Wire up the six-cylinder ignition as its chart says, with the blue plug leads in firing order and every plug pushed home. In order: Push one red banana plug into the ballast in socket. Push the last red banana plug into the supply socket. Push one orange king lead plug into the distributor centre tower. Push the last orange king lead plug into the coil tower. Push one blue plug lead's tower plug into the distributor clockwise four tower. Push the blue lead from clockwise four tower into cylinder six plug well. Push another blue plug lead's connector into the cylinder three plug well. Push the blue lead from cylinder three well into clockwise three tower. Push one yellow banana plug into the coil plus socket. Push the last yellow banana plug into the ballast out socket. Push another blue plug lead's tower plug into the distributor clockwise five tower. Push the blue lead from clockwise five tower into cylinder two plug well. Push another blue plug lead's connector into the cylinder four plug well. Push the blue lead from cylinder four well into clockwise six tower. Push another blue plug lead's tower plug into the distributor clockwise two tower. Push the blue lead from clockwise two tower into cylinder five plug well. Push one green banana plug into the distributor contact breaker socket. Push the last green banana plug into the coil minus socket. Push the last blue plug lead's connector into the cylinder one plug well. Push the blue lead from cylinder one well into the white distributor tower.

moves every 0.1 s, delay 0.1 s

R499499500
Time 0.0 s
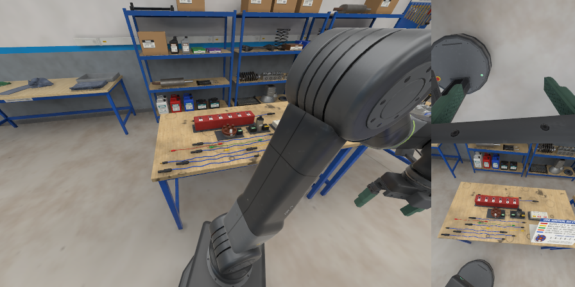C540 R624607303500600500598500479110e538513293 E513540

B502498501
B506494504
B511488508
B517482512
B522476516
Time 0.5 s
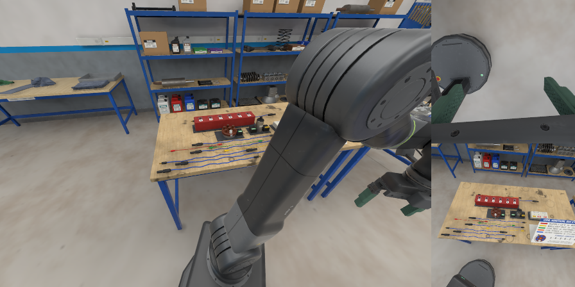C540 R624606303500600500598500479110e539513293 E513540

B527471519
B532466522
B537462526
B540459529
B543456530
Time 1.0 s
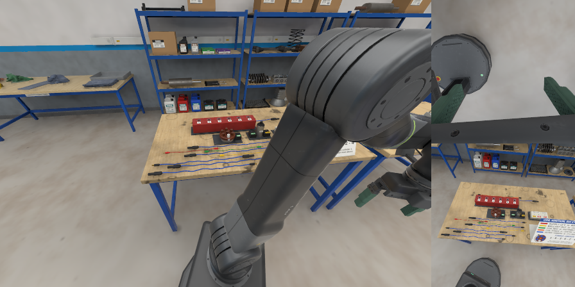C540 R624607303500600500598500479110e539513293 E513540

R499500501 B546453531
B548451533
B549450534
B549450535
B549450534
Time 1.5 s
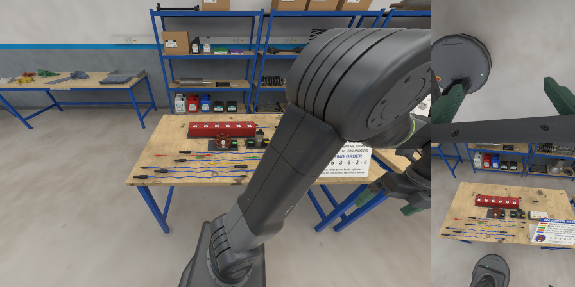C540 R624607303500600500598500479110e538513293 E513540

B548451533
B546453532
B543455531
B540458529
B537462526
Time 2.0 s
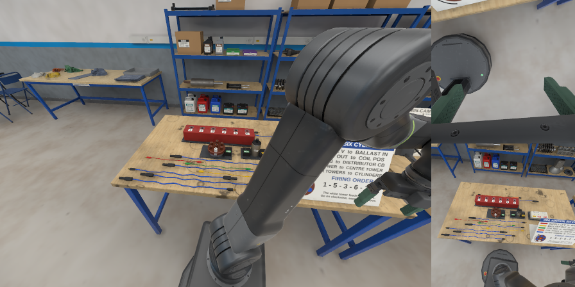C540 R623607303500600500598500479110e538513293 E513540

B533466523
B529470520
B523475516
B518481513
B512487509
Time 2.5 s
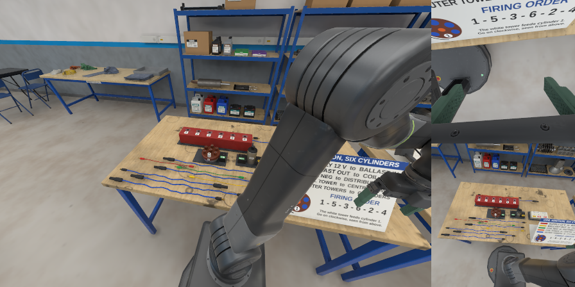C540 R623607303500600500598500479110e538513292 E513540

B507493505
hold
hold
hold
hold
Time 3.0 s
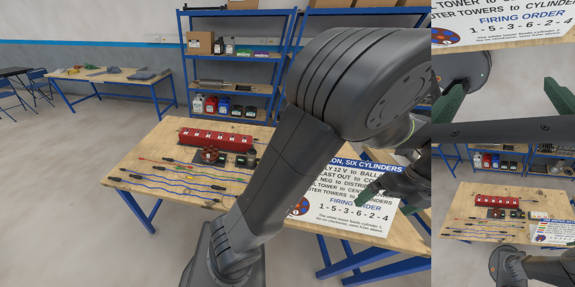C540 R624607303500600500598500479110e538513293 E513540

hold
hold
E499500
E484503
E455508
E422514
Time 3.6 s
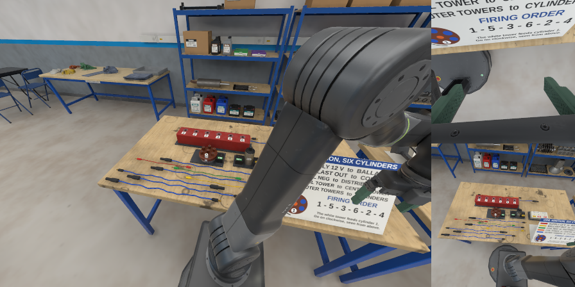C541 R619606311500600500599500486110e534513295 E509540

E397519
E388520
E400518
E429513
hold
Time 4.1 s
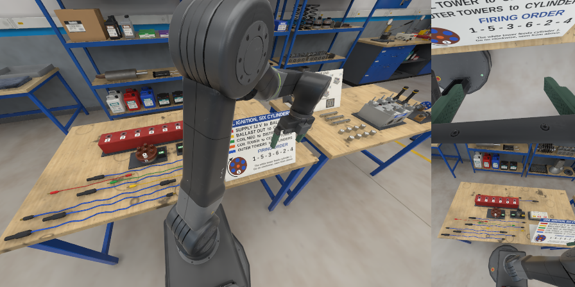C546 R561604360500600500593500537110e496511303 E479546

hold
hold
hold
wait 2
R497499499500500500460
R485499494497500498460
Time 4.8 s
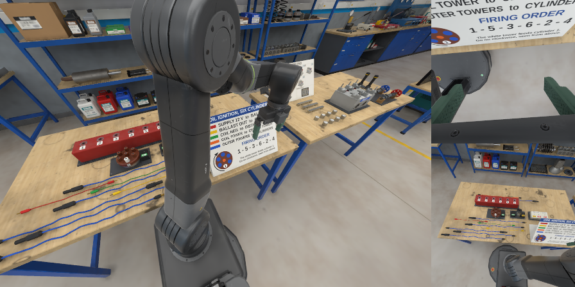C547 R554604363500600500590500543110e492511303 E476546

R471500489495500497460
R459500486493499495500
R453502485492498494460
R451503487493494494460
R451503488494491494468
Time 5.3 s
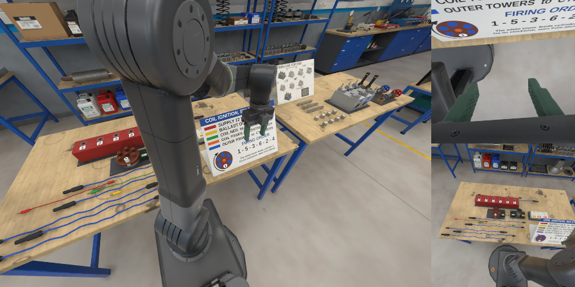C547 R535605357509599489589497545049e481508293 E476546

R451504488494490494500
R451505489495490494500
R451506490496489494500
R450506491496489495500
R450506491496490495500
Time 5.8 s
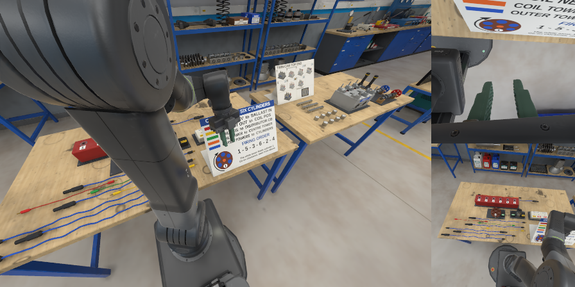C547 R509608350524596483578491562027e477507281 E476546

R451507492496490495500
R451508493497489495500
R450508493497489495500
R450508493496490496500
R450509493496490496500
